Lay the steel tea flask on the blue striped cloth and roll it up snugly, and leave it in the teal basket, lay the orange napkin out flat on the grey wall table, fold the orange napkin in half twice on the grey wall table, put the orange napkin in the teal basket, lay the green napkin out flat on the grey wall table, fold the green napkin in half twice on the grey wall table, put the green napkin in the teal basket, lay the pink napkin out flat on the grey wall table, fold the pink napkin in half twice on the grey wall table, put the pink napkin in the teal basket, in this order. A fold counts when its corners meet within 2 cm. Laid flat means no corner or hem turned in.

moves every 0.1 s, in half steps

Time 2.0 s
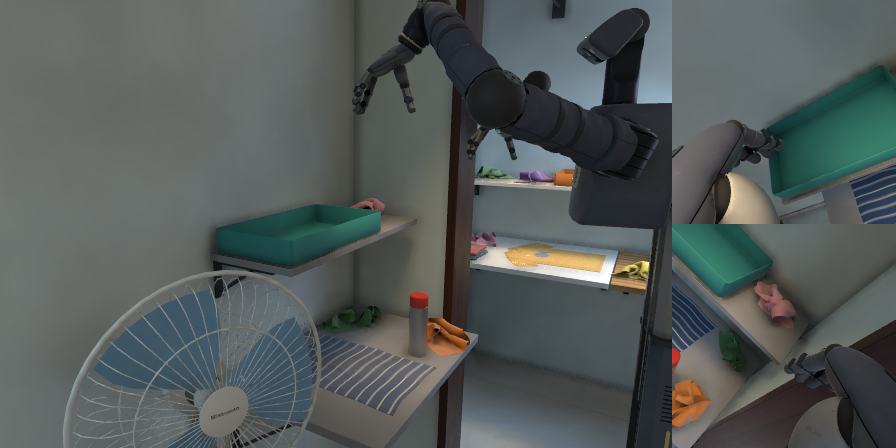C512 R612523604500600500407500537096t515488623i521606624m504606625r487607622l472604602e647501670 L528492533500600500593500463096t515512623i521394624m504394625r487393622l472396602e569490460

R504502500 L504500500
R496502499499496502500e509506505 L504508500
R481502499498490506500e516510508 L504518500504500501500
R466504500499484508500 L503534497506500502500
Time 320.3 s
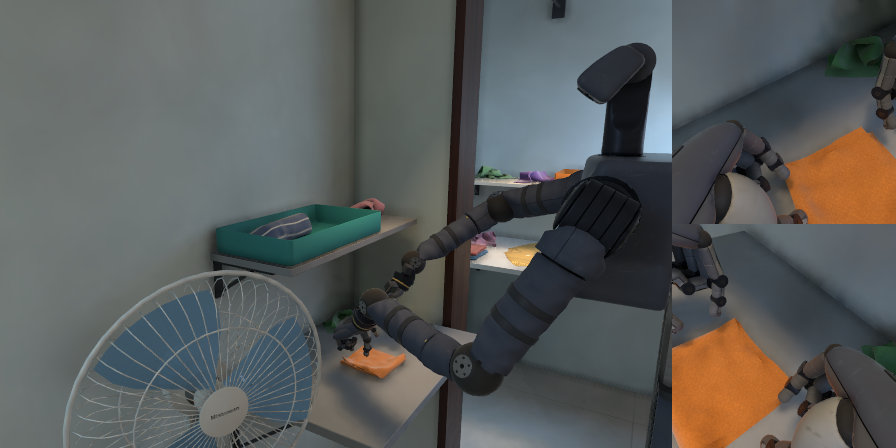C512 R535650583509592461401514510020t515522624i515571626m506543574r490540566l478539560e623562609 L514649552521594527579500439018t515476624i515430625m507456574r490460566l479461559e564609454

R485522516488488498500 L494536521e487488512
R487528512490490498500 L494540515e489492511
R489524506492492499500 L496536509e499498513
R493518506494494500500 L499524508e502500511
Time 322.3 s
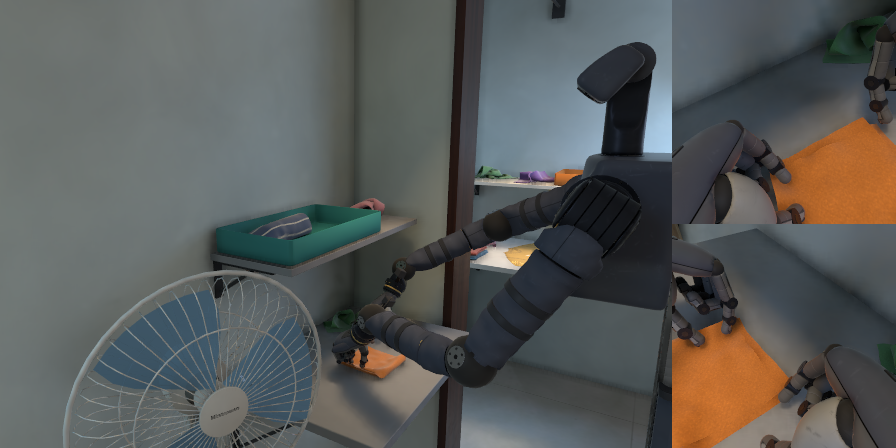C512 R532656586513588454401515501020t515522624i515571626m506543574r490540566l478539560e619574601 L513659556520594527580500440011t515471624i515434625m507457571r490460564l478461557e563607458

L500506500r500500501l501500501
L500506500t500501501
L501506498i500499500
hold
Lt500499500
hold
L500500500500500500500r500500501
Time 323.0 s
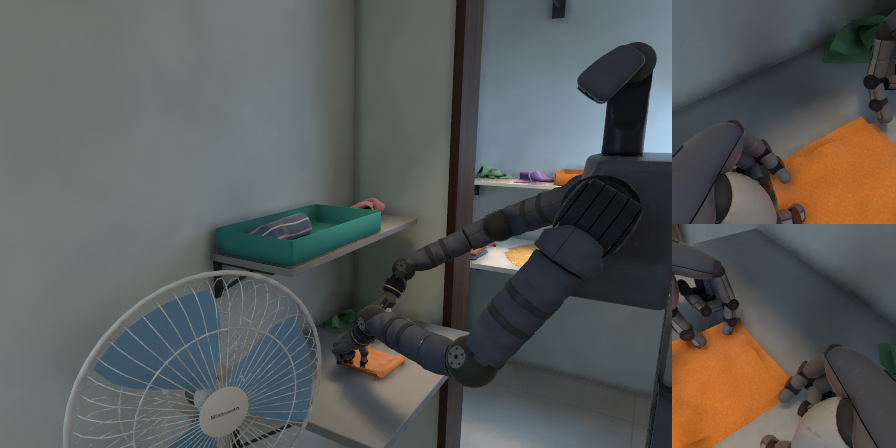C512 R532656586513588454401515501020t515522624i515571626m506543574r490540566l478539560e619574601 L513660556520594528580501440011t515471624i515434625m507456573r490460564l479461558e563608458

L501494498
L500488494498498499500
L505476493499500497500
L511466494500504496500i500501500
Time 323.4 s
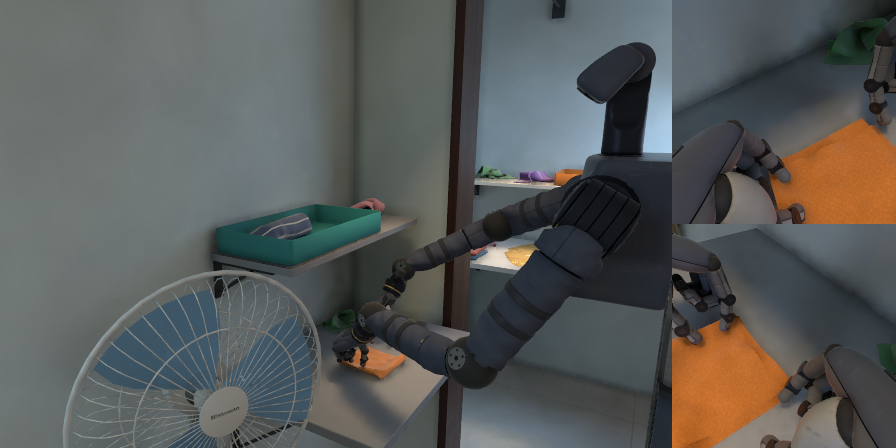C512 R532656586513588454401515501020t515522624i515571626m506543574r490540566l478539560e619574601 L514657555521594527580500440011t515471624i515434625m507456573r490460565l479461558e563608457

L522470498502510490500t500502500i500499500m499500501r500500501l500500501
L533480504503514486500t500506500i500495500
L535488509503514486500
L521494508i500497500m500500501
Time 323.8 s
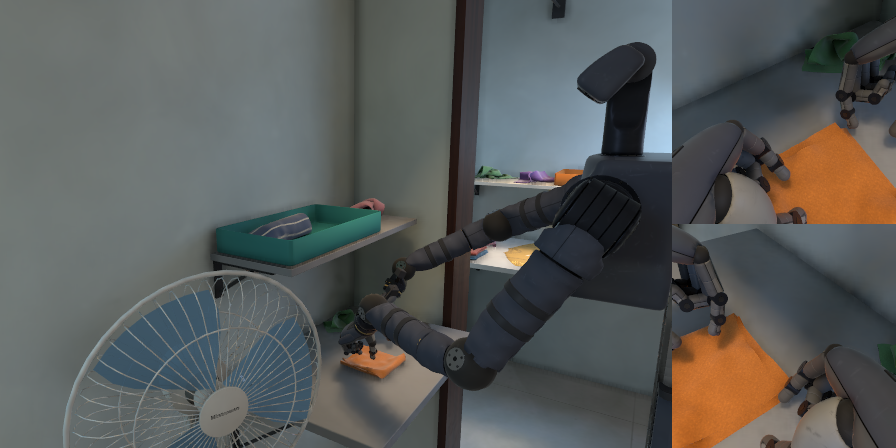C512 R532656586513588454401515501020t515522624i515571626m506543574r490540566l478539560e619574601 L520652555531591527574494433017t515476624i515430625m506456574r490460566l479461559e562607455

R500500500 Lt500502500
L502500501501500498500
L500500500
hold
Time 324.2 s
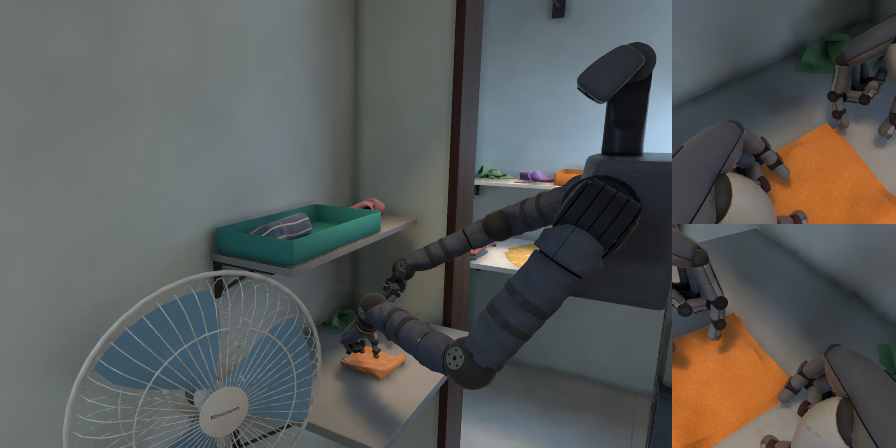C512 R532656586513588454401515501020t515522624i515571626m506543574r490540566l478539560e619574601 L521652556533591527573493432019t515477624i515429625m506457574r490460566l479461559e562607456

L502500501
L507500503501502498500
L512500507501504498500
L518500514501506496500
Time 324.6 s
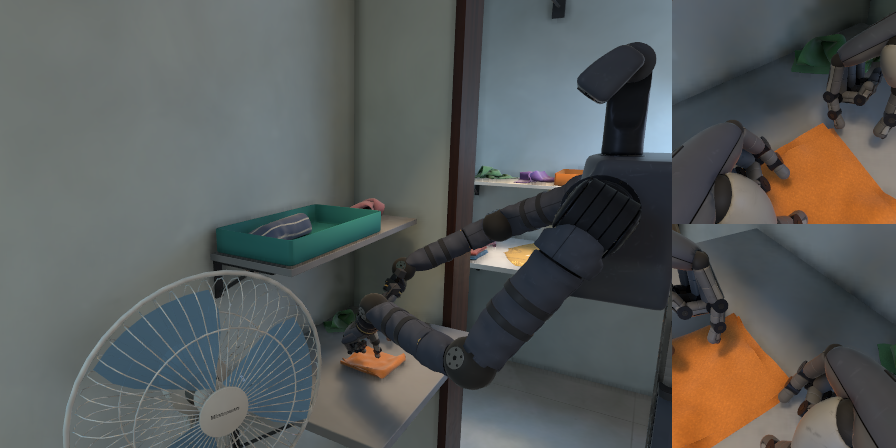C512 R532656586513588454401515501020t515522624i515571626m506543574r490540566l478539560e619574601 L523652557534590527572493431020t515477624i515429625m506457574r490460566l479461559e562607456

R498500499 L523500518502508494500
R498502499 L527500519501508492500
L527502519502508490500
R501504498 L527502519504510491500
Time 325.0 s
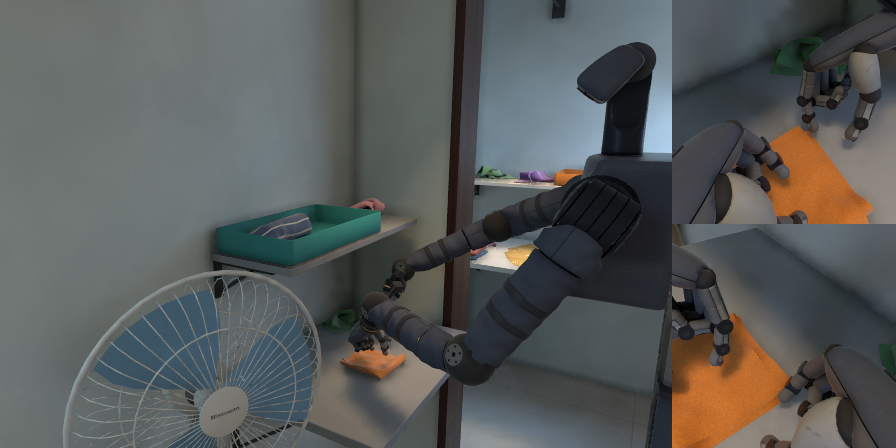C512 R532656586513588454401515501020t515522624i515571626m506543574r490540566l478539560e619574600 L529652561541588525568490427020t515477624i515429625m506457574r490460566l479461559e562607459

R499504497 L525500518504512491500
R498506499 L525504518502510490500
R500508500 L523510518503508493500
R502510501 L518518514501506496500
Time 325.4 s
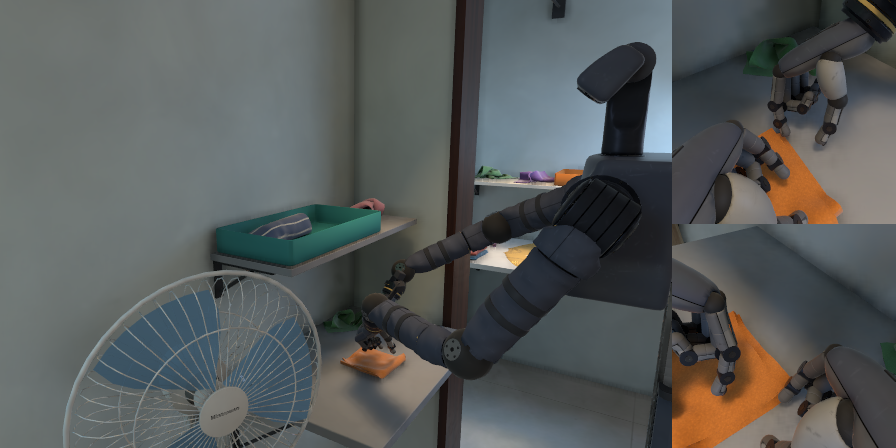C512 R532657585513588454401516501020t515522624i515571626m506543574r490540566l478539560e618575599 L534653565549584524561487422020t515477624i515429625m506457574r490460566l479461559e563606463

R500510500 L513526510
R500510500 L508524507
R500508500 L505520504
hold
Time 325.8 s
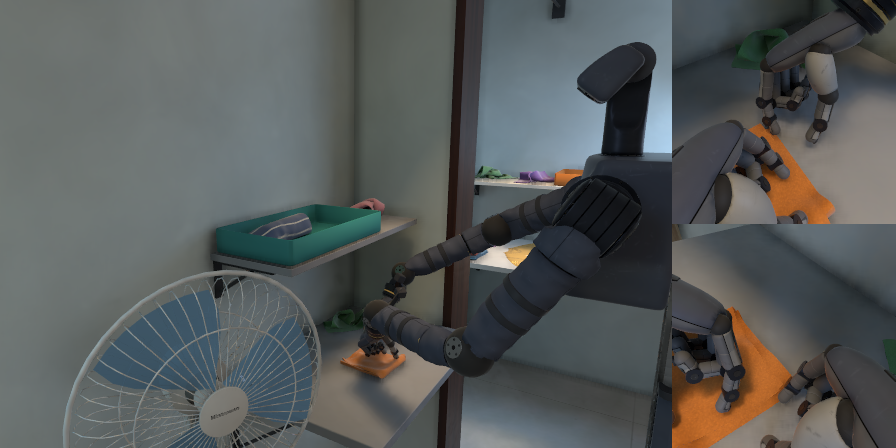C512 R531659586513588454401515501020t515522624i515570625m506543574r490540566l478539560e618577598 L536658567549584523560487421020t515477624i515429625m506457574r490460566l479461559e564606466

hold
Ri499501500 L500500500
hold
hold
L506500500
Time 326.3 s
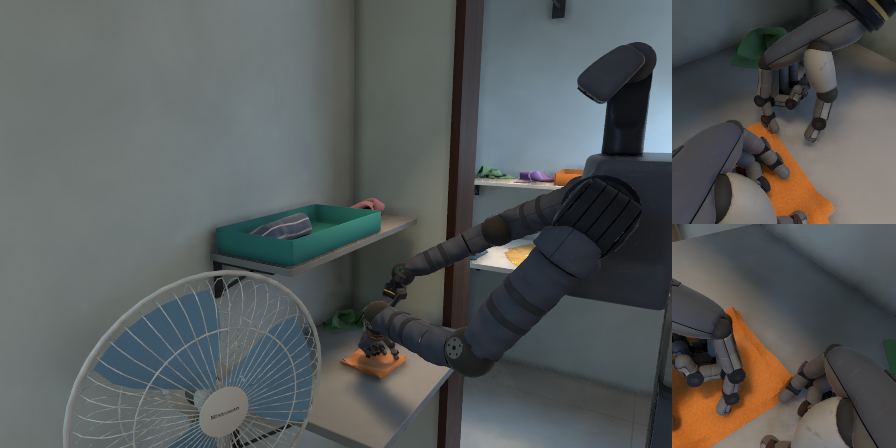C512 R531659586513588454401515501020t515522624i515570625m506543574r490540566l478539560e618577598 L537658567549584523560487421020t515477624i515429625m506457574r490460566l479461559e564607466

L515498499500498500500
Ri500502500 L520498499
L520498499
L519496501
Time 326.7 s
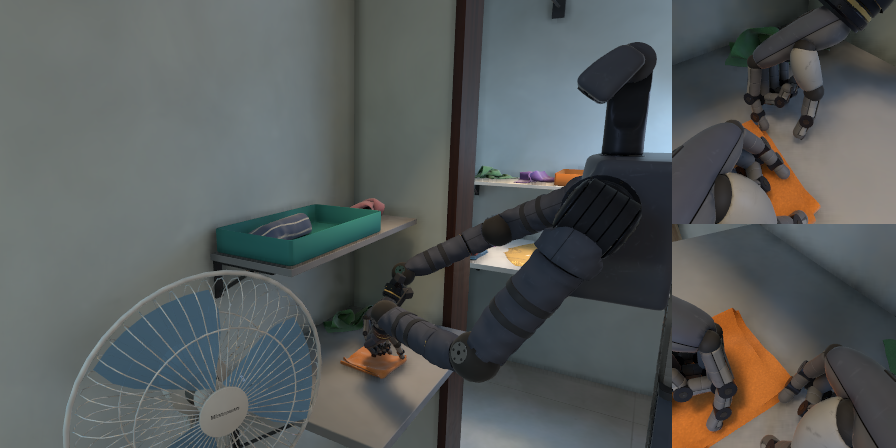C512 R531659586513588454401515501020t515522624i515571625m506543574r490540566l478539560e618577598 L541658566549584524561487422020t515477624i515429625m506457574r490460566l479461559e566608464

L517498500
L513502501
L507506498
Ri499502501 L504508500
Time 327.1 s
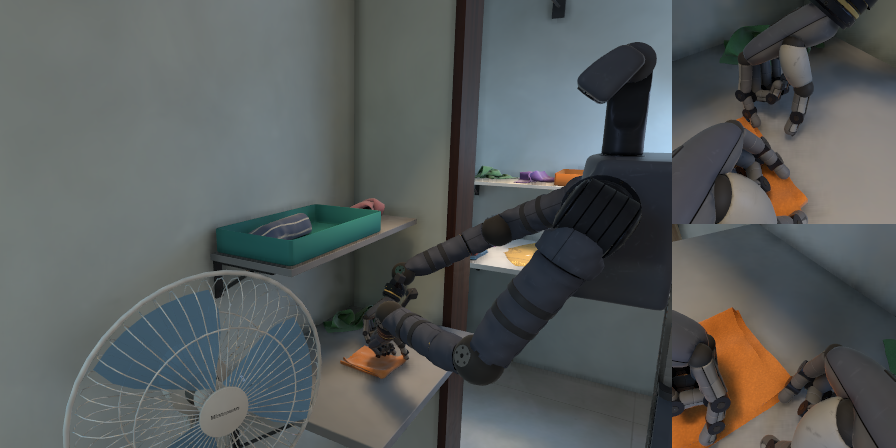C512 R531659586513588454401515501020t515522624i515571625m506543574r490540566l478539560e618577598 L543658566549584524561487422020t515477624i515429625m506457574r490460566l479461559e568609463

L504510500
hold
hold
L503502499
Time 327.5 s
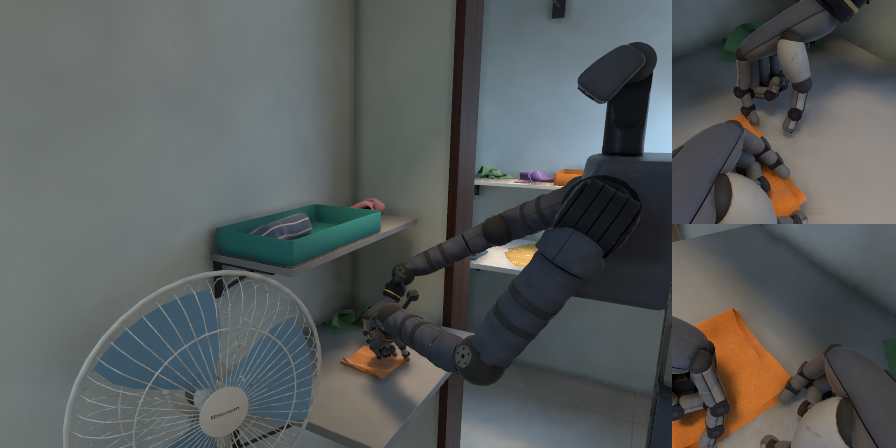C512 R531659586513588454401515501020t515522624i515571626m506543574r490540566l478539560e618577598 L544659566549584524561487422019t515477624i515429625m506457574r490460566l479461559e568610463

L503502497
L503502497i499500500
L506502496
L506502496
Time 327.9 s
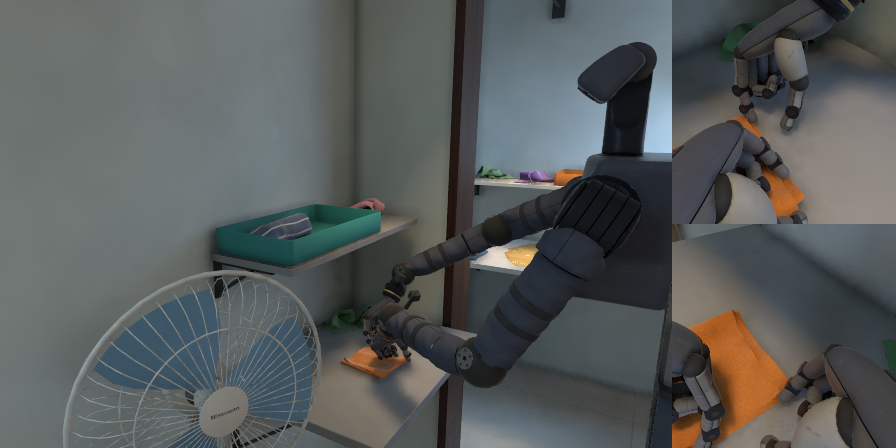C512 R531659586513588454401515501020t515522624i515571626m506543574r490540566l478539560e618577598 L545659566549584524561487422020t515477624i515429625m506457574r490460566l479461559e569610462

L505502498
L503502499
L501502498
Ri499503500
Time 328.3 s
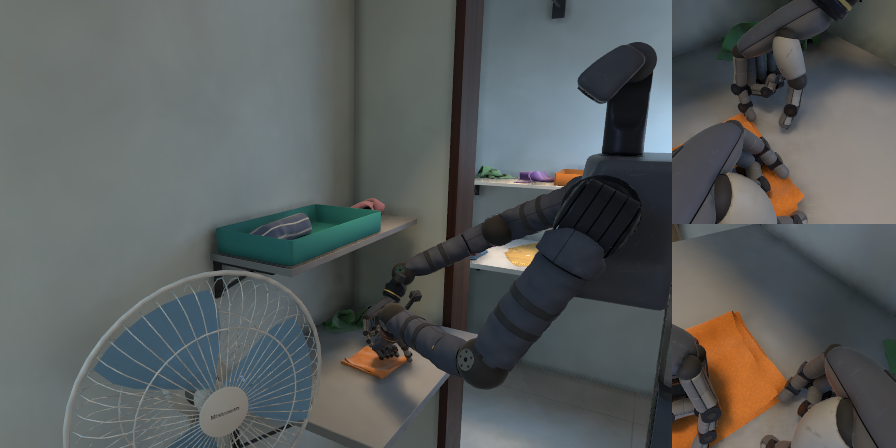C512 R531659586513588454401515501020t515522624i515571625m506543574r490540566l478539560e618577598 L546659565549584524561487422020t515477624i515429625m506456574r490460566l479461559e569610462

hold
L500500500
R500494500 L500492500
R500480500 L498482499
R500464500i500500499 L497466497
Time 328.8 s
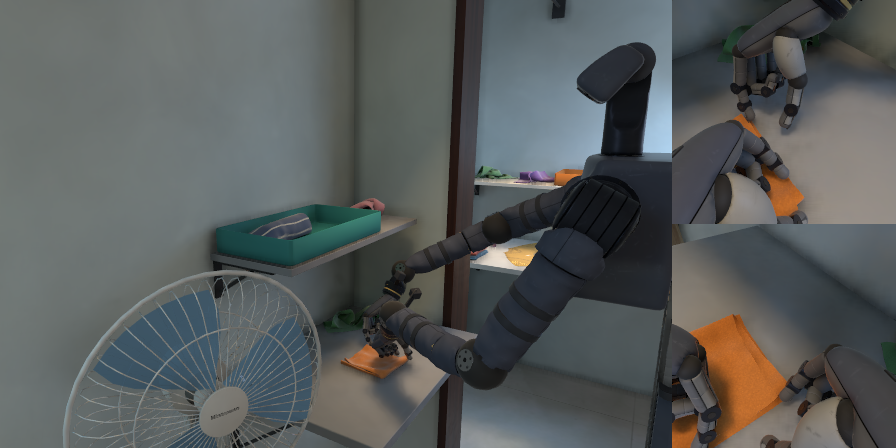C512 R532656585513588454401515501021t515522624i514573626m506543574r490540566l478539560e619576599 L545657565549584524561487422020t515477624i515429625m506457574r490460566l479461559e569610461

R502456501503500499500i500498500 L495454492501502503500t500501500i500499500
R504462495505504498500 L493456480502504507500e477492470
R506472490507508498500i500499500 L490464466502504511500t500502500e476494456
R506482485509508499500 L489474457502504511500t500501500i500499500
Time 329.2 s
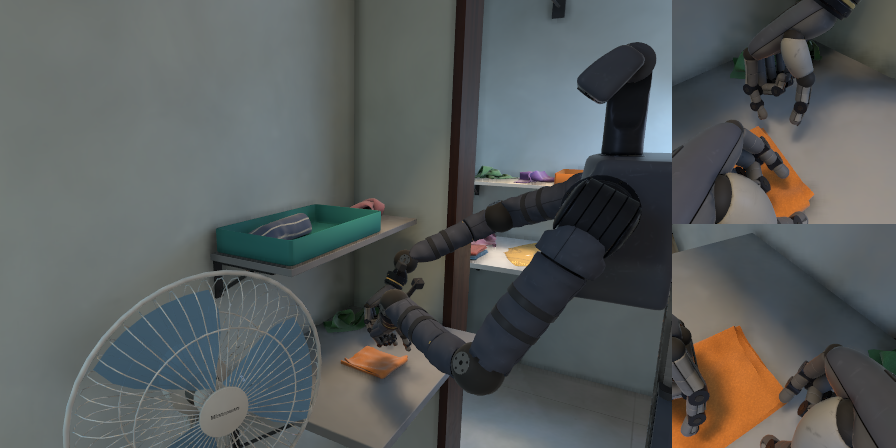C512 R532649584512590458401516505020t515522624i515572625m506543574r490540566l478539560e621568605 L543648559544587524560492420021t515479624i515428625m506456575r490460566l479461559e565609455

R507486483508508501500 L488480454501504509500t500501500i500499500
R508488484506506500500e495462513 L487484452501504509500t500501500
R509490482504506500500e490462509 L489486451503504510500i500499500
R505492481505506498500e494466504 L489488451503504508500t500501500
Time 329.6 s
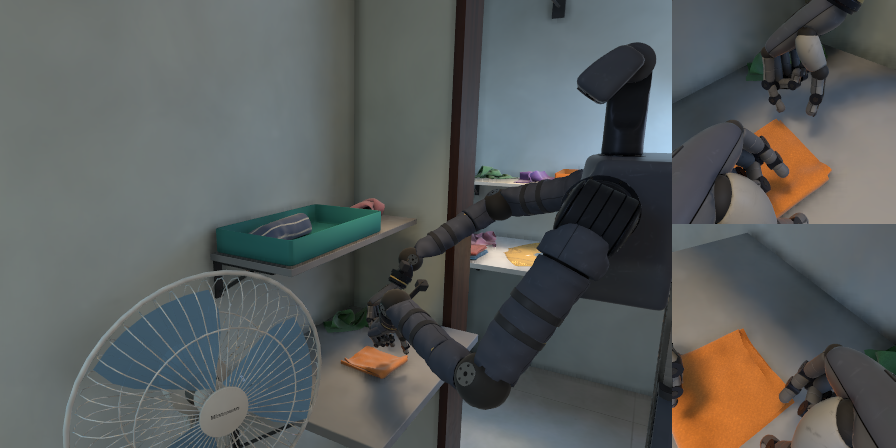C512 R534647581510592461402516511020t515522624i515571625m506543574r490540566l478539560e621560609 L540645549538589524558497418023t515479624i515427625m506456575r490460566l479461559e564609444

R508494479507506498500 L489488451502502507500t500501500i500499500
R508494479506506500500 L487488452502502507500t500501500i500499500
R508496479506506500500e489474500 L489492451501504509500t500502500i500499500
R507496477507506498500e490482498 L489490451501504509500i500499500
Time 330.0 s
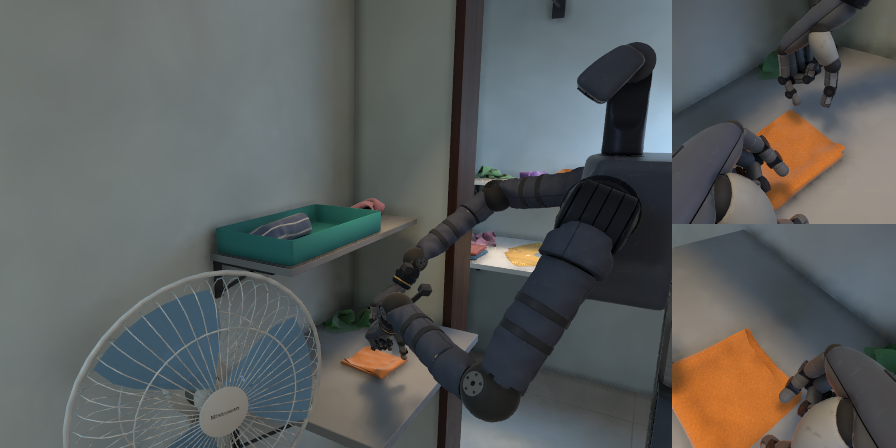C512 R536646576509594466403515517020t515522624i515571625m506543574r490540566l478539560e619553609 L538642538532591524556502417025t515481624i515426625m506456575r490460566l479461559e564608433

R508496473507508498500 L489490451501504509500t500502500i500498500
R510498469508510497500 L489488451503504510500
R508500462510514495500 L492490450504506512500t501503500i500497500
R509502454513516494500 L494490450504508512500
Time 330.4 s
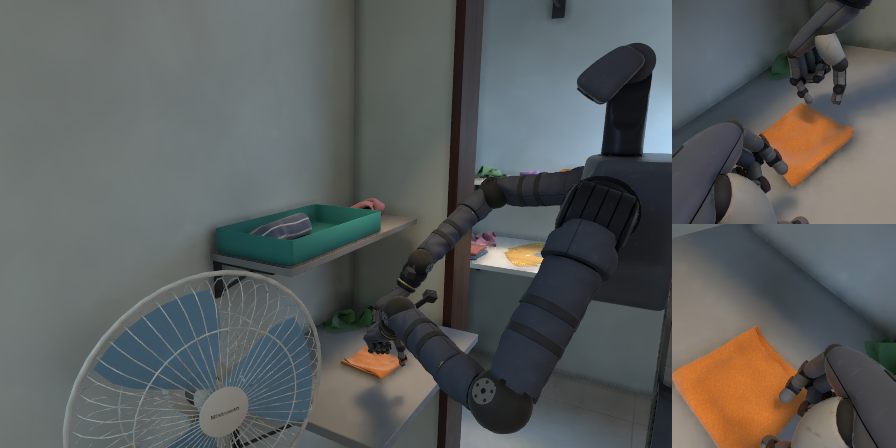C512 R538646569509596472405516526020t515522624i515571625m506543574r490540566l478539560e617551608 L535640527525593525552508415028t515483624i515423625m506456575r490460566l479461559e564605421

R507502449515516495500 L494490450502508511500t500503500i500497500
R507504449515516495500 L494490450502508511500
R505506448513516494500 L494490450504508512500t500502500i500498500
R504512457510514495500 L494490450505508510500
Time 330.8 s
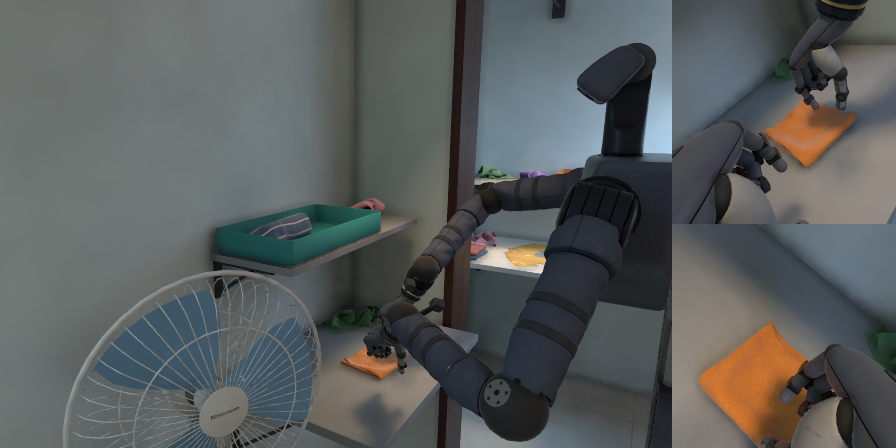C512 R539647558510598481410517539020t515522624i515571625m506543574r490540566l478539560e612554603 L534638516518595526546515413032t515486624i515421625m506456575r490460566l479461559e564599409

R503516465509510499500e476512473 L495490451505510508500
R502520477504504500500 L496492460503508508500t500501500
R503522486 L496494471502506505500
R502514494 L498496484
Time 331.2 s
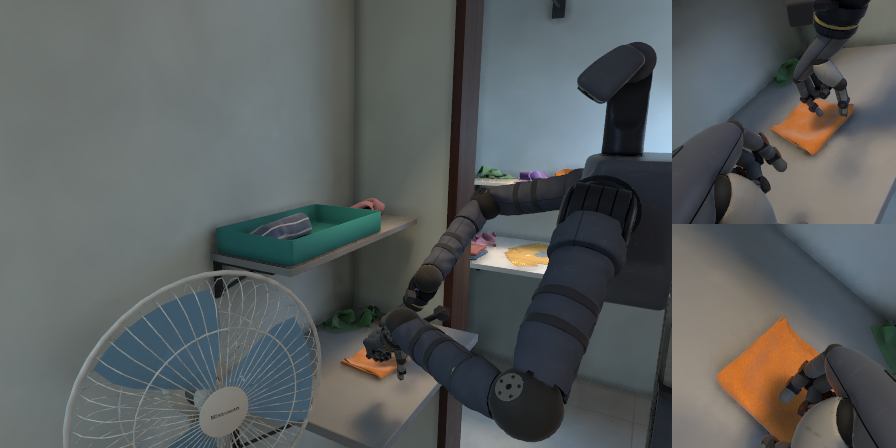C512 R540651554510598484411516542020t515522624i515571625m506543574r490540566l478539560e608557599 L532636507515595527540519411033t515487624i515420625m506456575r490460566l479461559e565592399

hold
hold
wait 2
L502500501502500501500
hold
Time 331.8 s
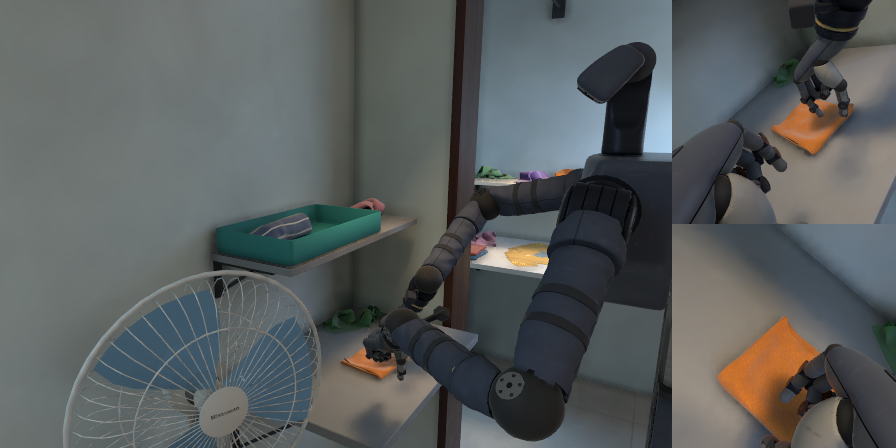C512 R540651554509598484411516542020t515522624i515571625m506543574r490540566l478539560e608558598 L532636507515595528540520411033t515487624i515420625m506456575r490460566l479461559e565592399

L500500500500500500500
hold
hold
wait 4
R500510500
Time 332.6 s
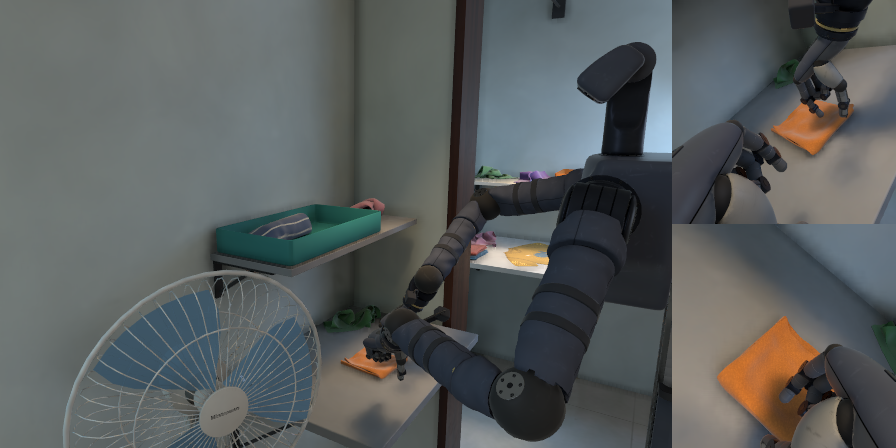C512 R539652554509598484411516542020t515522624i515571625m506543574r490540566l478539560e608558598 L532636507515595528540520411033t515487624i515420625m506456575r490460566l479461559e565592399

R500520500501502498500
R500522500
R499520502
R499522502
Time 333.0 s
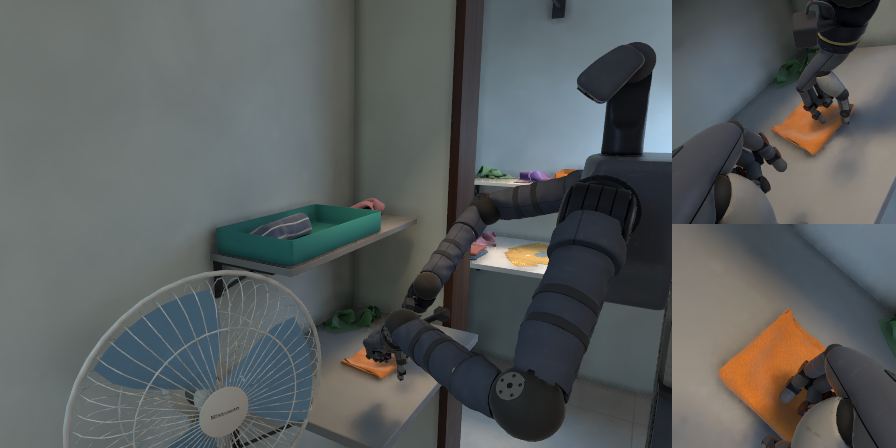C512 R539657554510598484411516543020t515522624i515571625m506543574r490540566l478539560e608561597 L532636507515595528540520411033t515487624i515420625m506456575r490460566l479461559e565592399

R500520500
R500510500
R500504500
hold
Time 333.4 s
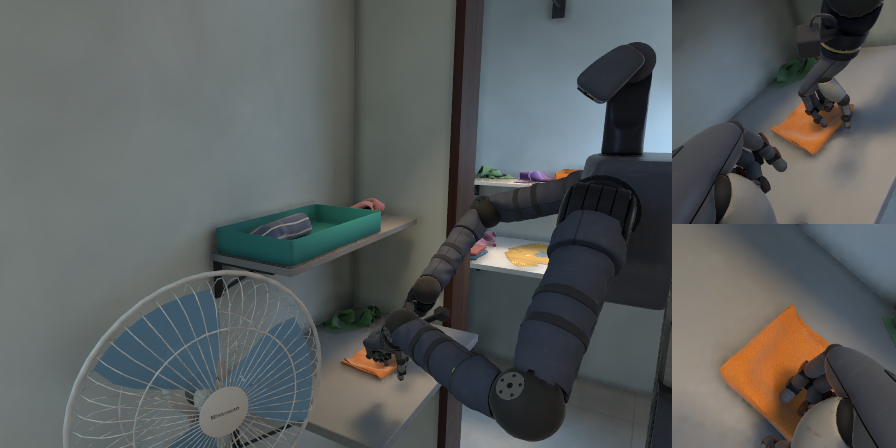C512 R539659554510598484411516543020t515522624i515571625m506543574r490540566l478539560e608563596 L532636507515595528540520411033t515487624i515420625m506456575r490460566l479461559e565592399

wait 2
R500502500
R501504498
R501506498
R503506499
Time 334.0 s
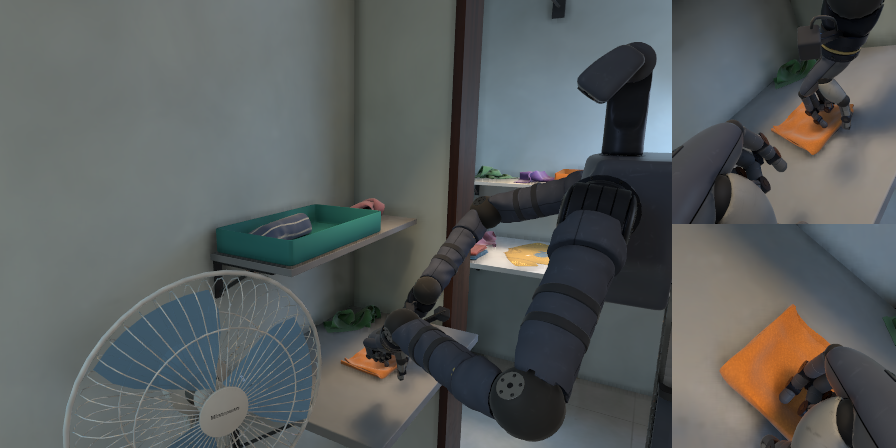C512 R539659554510598484411516543020t515522624i515571625m506543574r490540566l478539560e608563596 L533636507515595528540520411033t515487624i515420625m506456575r490460566l479461559e565592399

R508506495500500500500
R515506489i501500501
R525506484
R531504482
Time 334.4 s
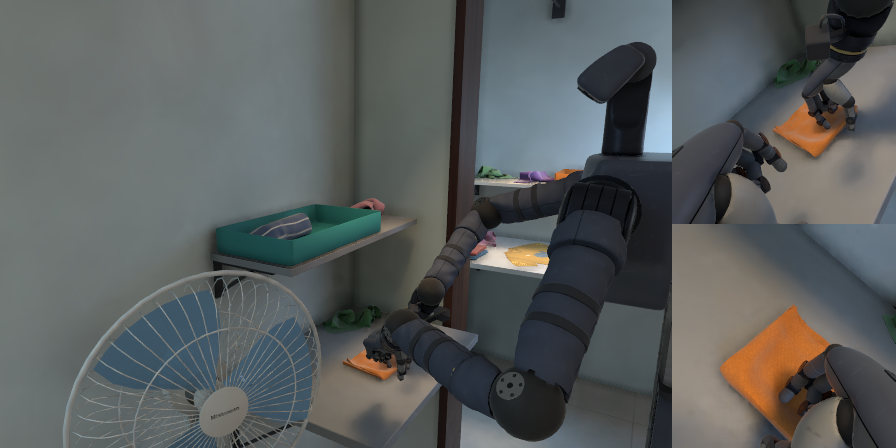C512 R542659552509598484411515543020t515522624i515572626m506543574r490540566l478539560e609564596 L532636507515595528540520411033t515487624i515420625m506456575r490460566l479461559e565592399

R534504479
R534504479
R533502481
R533502481
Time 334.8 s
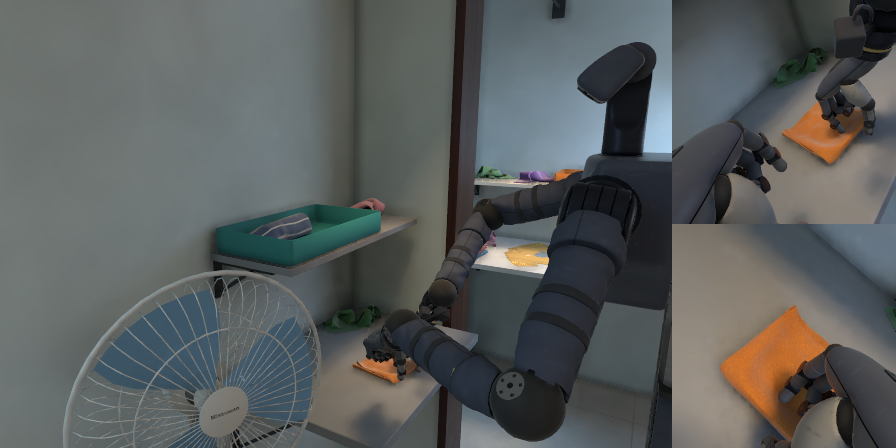C512 R548659548509598484411515543020t515522624i516571626m506543574r490540566l478539560e611566598 L532636507515595528540520411033t515487624i515420625m506456575r490460566l479461559e565592399

R533502481i499499500
R533502481
R534500479
R532500478
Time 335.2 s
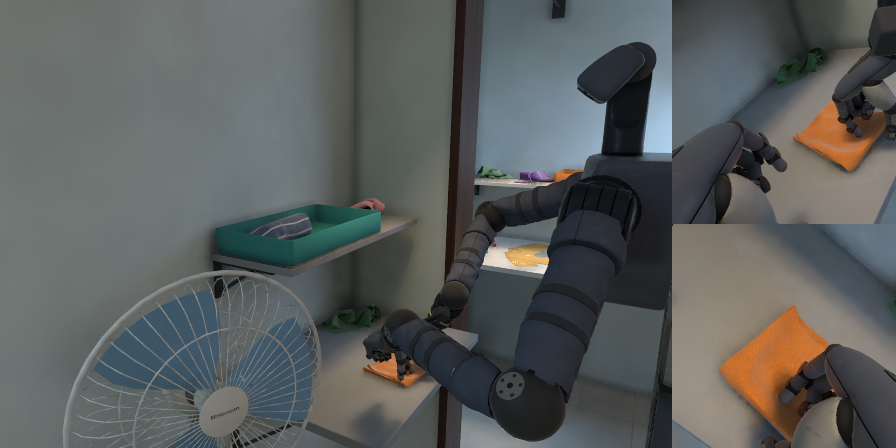C512 R556659543509598484411515543020t515522624i515571626m506543574r490540566l478539560e613568599 L532636507515595528540520411033t515487624i515420625m506456575r490460566l479461559e565592399

R531502480
R531500480i500499499
R531500480
R531500480
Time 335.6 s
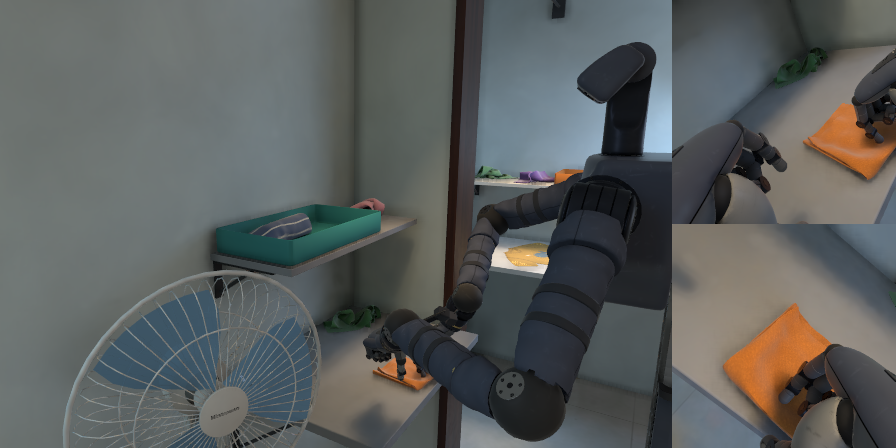C512 R562659539510598484411516543020t515522624i515570625m506543574r490540566l478539560e615570599 L532636507515595528540520411033t515487624i515420625m506456575r490460566l479461559e565592399

R531500482i500501500
R528500483
R524500483
R518502488
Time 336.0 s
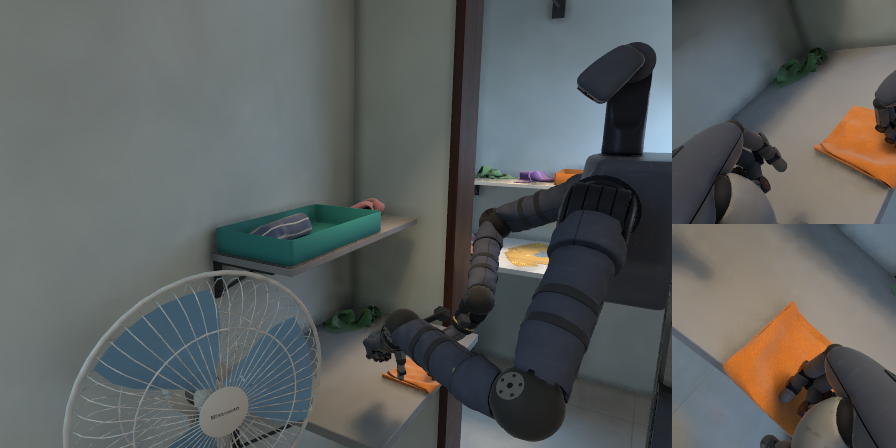C512 R569659535510598484411516543020t515522624i515571625m506543574r490540566l478539560e616573599 L532636507515595528540520411033t515487624i515420625m506456575r490460566l479461559e565592399

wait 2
R500500500
hold
R500498500t500495500i500505500
R505492498i500506500
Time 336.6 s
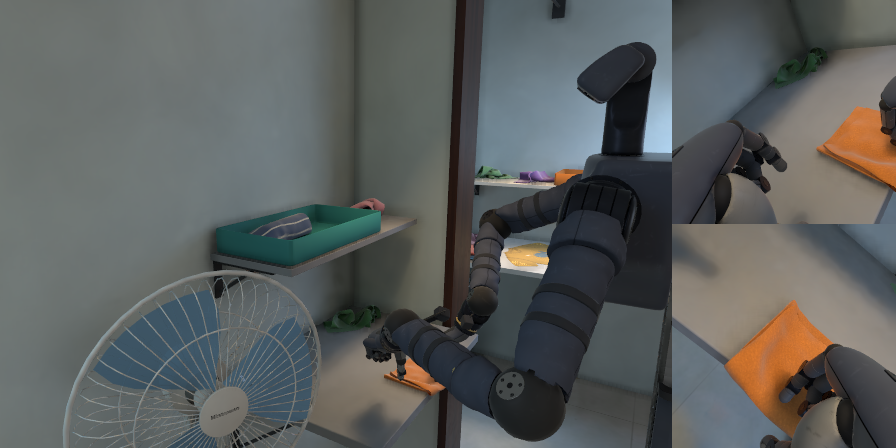C512 R570659534510598484411516543022t515521624i515572625m506543574r490540566l478539560e616573599 L532636507515595528540520411033t515487624i515420625m506456575r490460566l479461559e565592399

R510486497501500503500i500506500
R510492495506500513500t500497500i500502500
R510502497510502523500i500501500
R508506495511502528500t500498500
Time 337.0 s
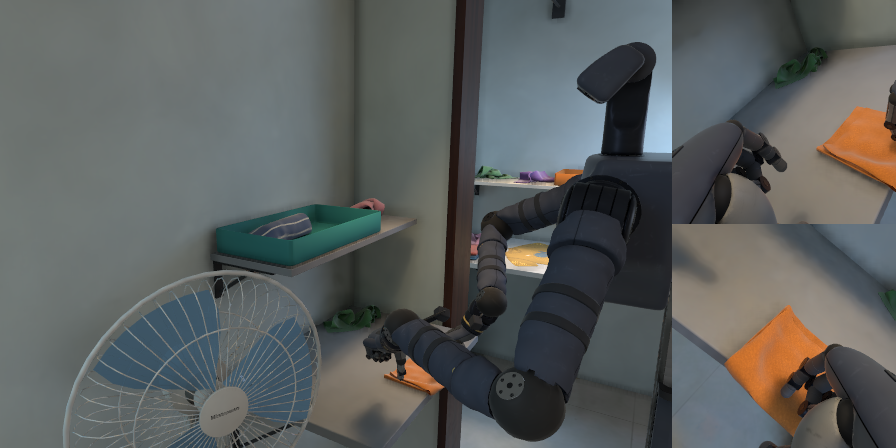C512 R571657534500599488410506544029t515517624i515578625m506543574r490540566l478539560e618576599 L532636507515595528540520411033t515487624i515420625m506456575r490460566l479461559e565592399

R508506497513502528500t500498500i500502500e508528486
R506506496513502528500
R506508496511502528500t500498500i500502500
R506510496511502528500
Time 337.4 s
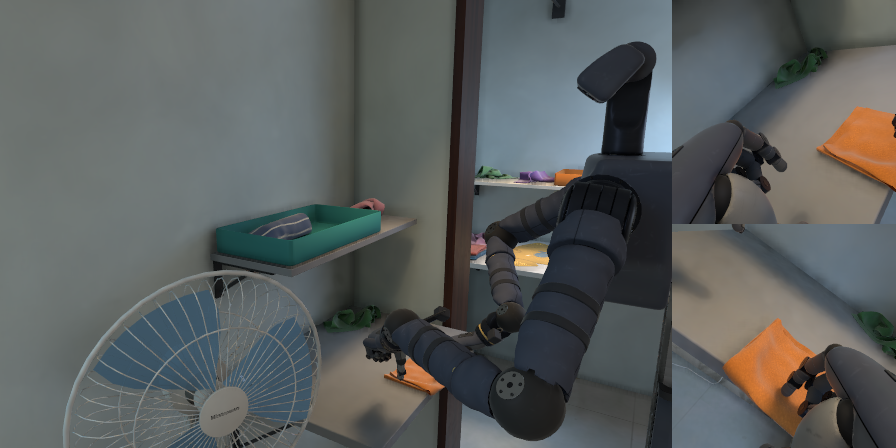C512 R572659533479598497412483545032t515515624i515579625m506543574r490540566l478539560e620583595 L532636507515595528540520411033t515487624i515420625m506456575r490460566l479461559e565591399

R505508498512500530500t500498500i500502500
R505508498512500530500e529546481
R503510499513502528500t500497500i500502500e540552479
R504512500513502528500e541550477
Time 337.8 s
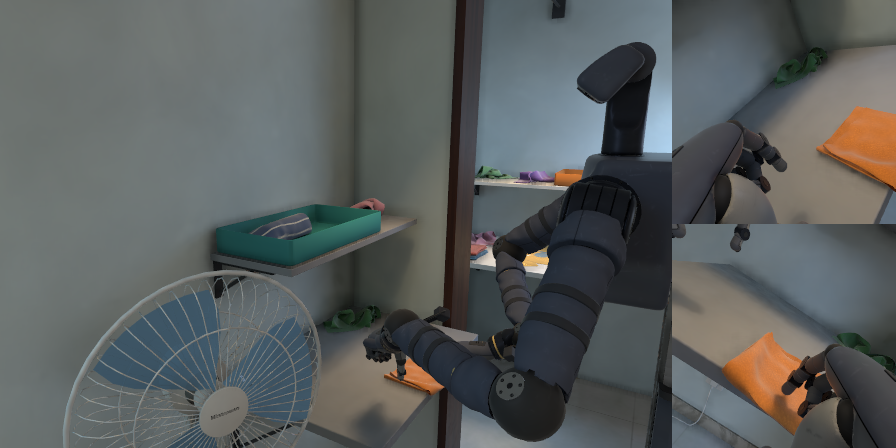C512 R572660533458591506419460543035t514513624i515581625m506543574r490540566l478539560e626592591 L532636507515595528540520411033t515487624i515420625m506456575r490460566l479461559e565592399

R503510499513502528500i500502500e537546476
R501510498513502528500e536542473
R501510498512502530500t501498500i500502500e535540471
R500510500512502530500e535536471
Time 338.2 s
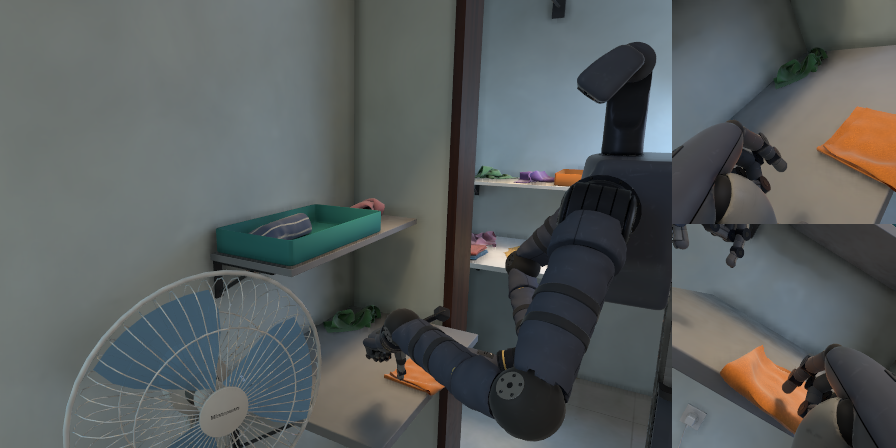C512 R571662533439578515431439539038t515511624i515583625m506543574r490540566l478539560e634602585 L532636507515595528540520411033t515487624i515420625m506456575r490460566l479461559e565592399

R500510500511502526500e531532471
R500506500507500516500t500499500e518518481
R500502500
hold
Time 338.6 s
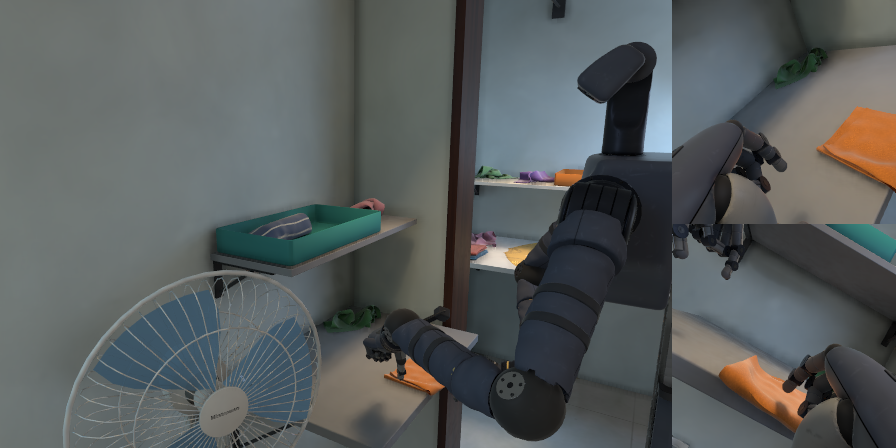C512 R571663533430569519440429536040t515509624i515584625m506543574r490540566l478539560e638606581 L532636507515595528540520411033t515487624i515420625m506456575r490460566l479461559e565592399

hold
R494498504499500502500t500501500i500498500
R486496509501502503500i500499500
R480496512501502503500t500505500i500495500r500500499l501500499
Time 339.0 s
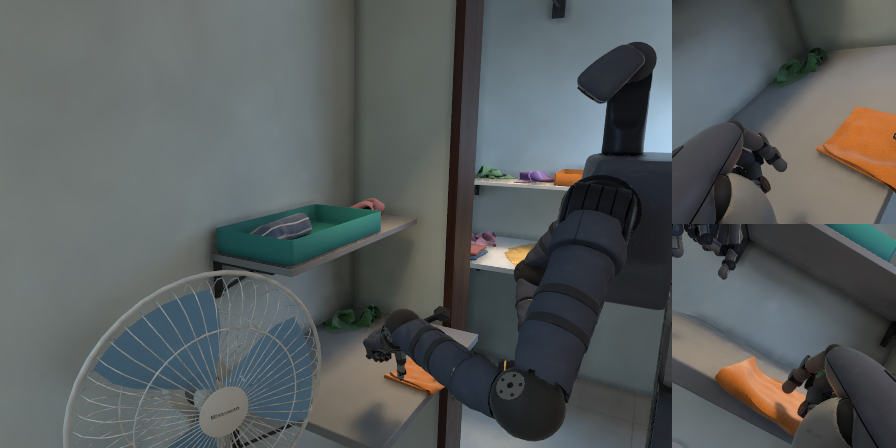C512 R569663535429568520441428536038t515510624i515583625m506543574r490540566l478539560e638606581 L532636507515595528540520411033t515487624i515420625m506456575r490460566l479461559e565592399

R479496511501500503500t500503500i500497500r499500500l501500500
R480494512501500503500t500503500i500496500r500500499
R482494512501500503500t500507500i501492500m500500498r500501498l500500498
R491494507500500504500t500504500i500497500m500500501r500500501l500500501
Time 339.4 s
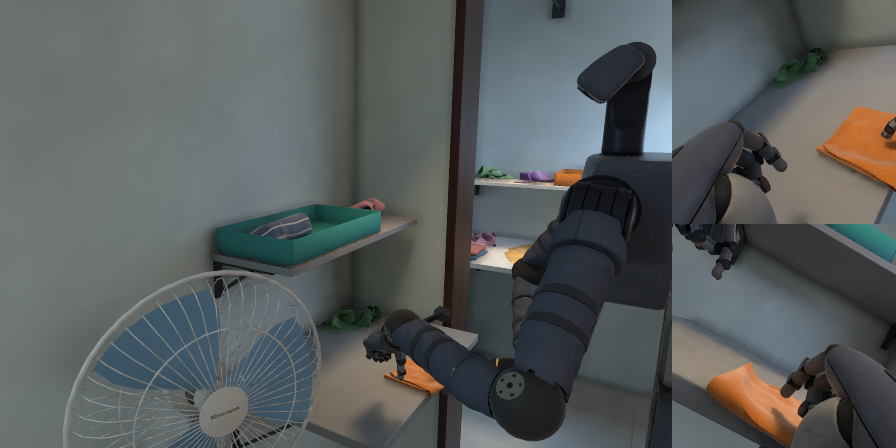C512 R565661537428566520443426536029t515516624i515575625m506543573r490540565l479539558e637605582 L532636507515595528540520411033t515487624i515420625m506456575r490460566l479461559e565592399

R500492500500502504500t500504500i500496500m500500501r500500501l500500501
R506490496503502503500t500503500i500497500l500500501
R506490496503500503500t500504500i500496500
R505492498500500504500t500504500i500496500
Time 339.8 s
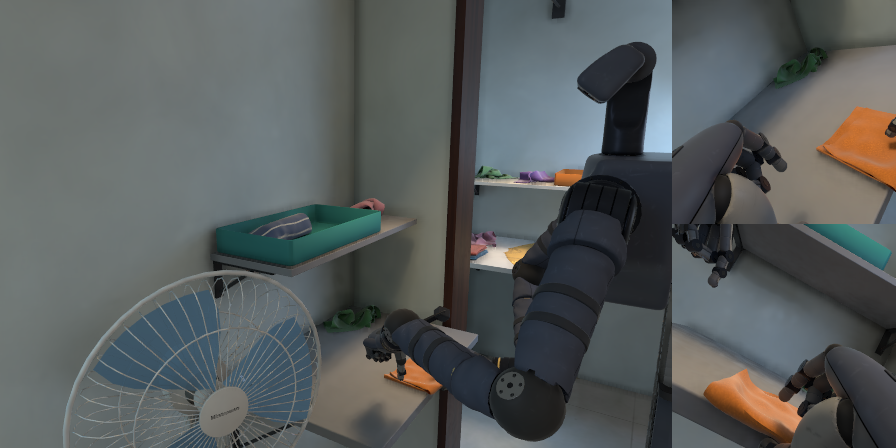C512 R566659537426564521445424535023t515520624i515572625m506543574r490540566l479539560e637605582 L532636507515595528540520411033t515487624i515420625m506456575r490460566l479461559e565592399

R503494499500500504500t500504500i500496500
R503494499502500505500t500504500i500496500
Rt500504500i500496500
R500498500501502503500t500504500
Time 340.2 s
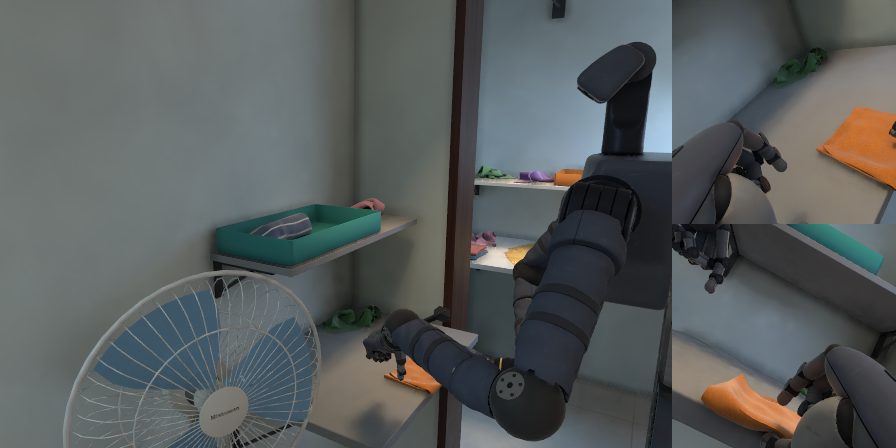C512 R566658536424561522447422534016t515524624i516567625m506543574r490540566l479539560e637605581 L532636507515595528540520411033t515487624i515420625m506456575r490460566l479461559e565592399

Rt500501500i500499500
R500500500500500500500t500505499i500495499m500500499r500500499l500500499
Rt500502500i500499500m500501500r499500500l501500500
Rt500503500i500498500r500500499
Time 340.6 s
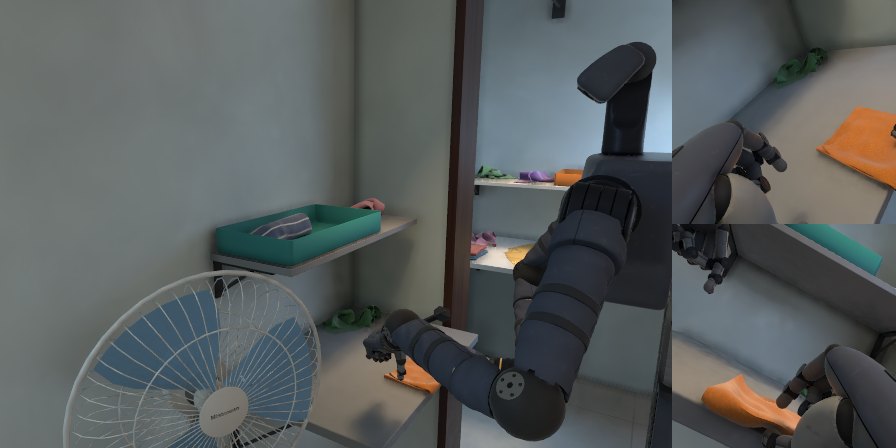C512 R566658536424561523448422535012t515528624i516565625m506544574r490540566l479539559e637605581 L532636507515595528540520411033t515487624i515420625m506456575r490460566l479461559e565592399

R503502499501500503500t500503501i500499501m500500501r500500501
R505504498t500502500i500498500m500499500r501500500
R503502497503500503500t500507498i500493498m500500497r500500498l500500498
R503502499503500503500t499505500i500495500m499500500r499500500l499500500
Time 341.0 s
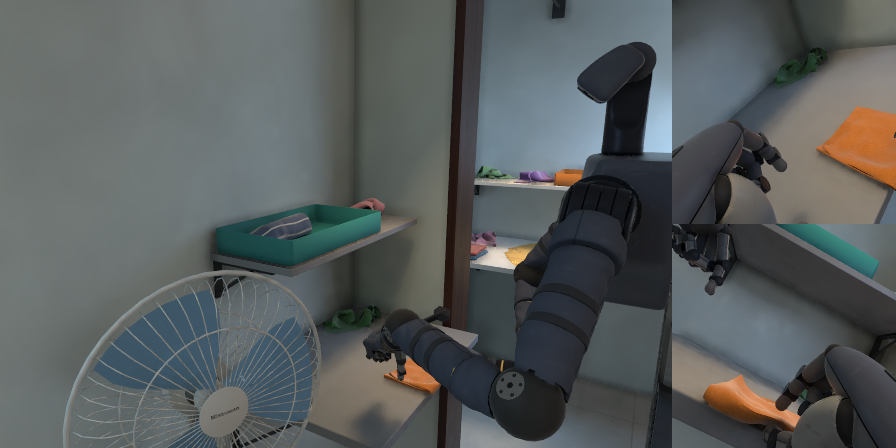C512 R566658536423559524450420533004t515533623i516560624m506544573r490540565l479539559e637606580 L532636507515595528540520411033t515487624i515420625m506456575r490460566l479461559e565592399

R503502499501500503500t500503501m500500501r500500501l500500501
R503502499501500503500t500501501i500498501l500500501
R503502499501500503500t500504500i501495500e510508495
R503504499t500505500i501495500e515508495
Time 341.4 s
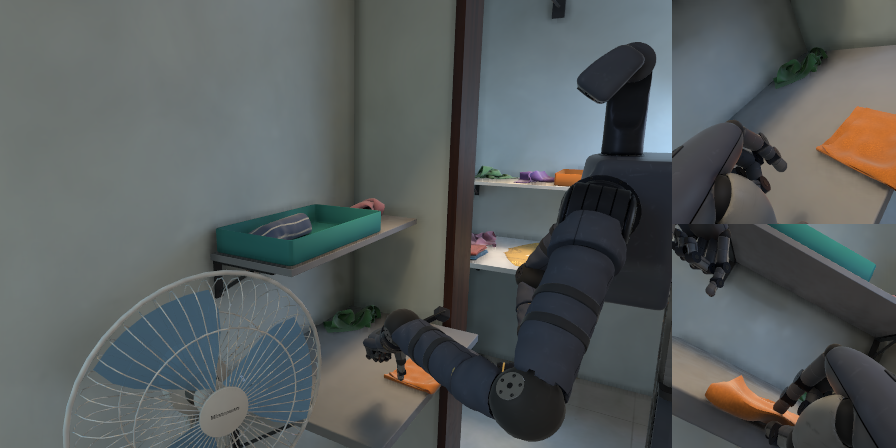C512 R567659536422557524451419533000t515536624i516556626m507543574r490540566l478539560e638607579 L532636507515595528540520411033t515487624i515420625m506456575r490460566l479461559e565592399

Rt500505500i501495500e510504497
Rt500505500i500495500
Rt500505500i501494499
Rt500507499i501493498
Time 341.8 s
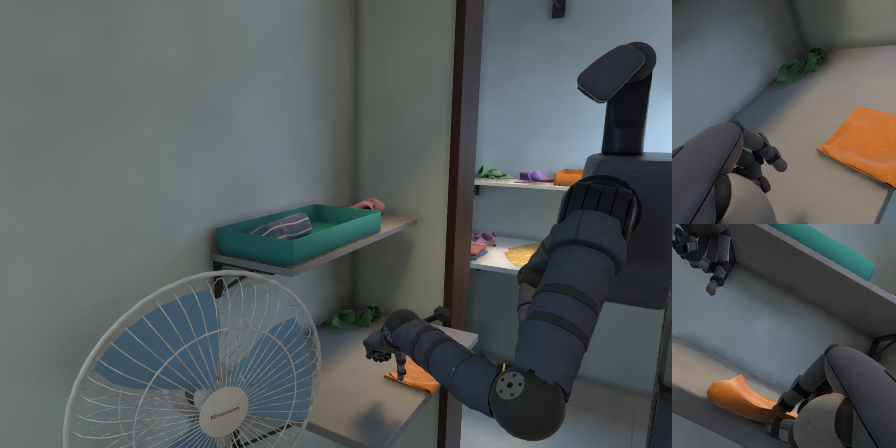C512 R567659536422557524451419533000t515539626i517554626m507543574r490540566l478539560e640608579 L532636507515595528540520411033t515487624i515420625m506456575r490460566l479461559e565592399

Rt500508499
Rt500506498i500494498
Rt501510496i502489496m500500498r500500498l501500499
Rt502514495i503485495m500500497r500500497l501500497
